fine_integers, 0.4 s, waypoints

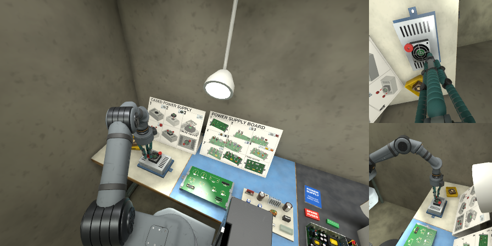R 426 -376 107, 0 0 -100, -51 86 0, 20. Base. Camera -25 93 884, 32 -69 -65, -91 -42 0
42639,-37646,10661,-8307,30273,15,1987,0,0,0

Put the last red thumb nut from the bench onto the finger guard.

42643,-37749,10617,5817,30844,6,1028,-78,5,1
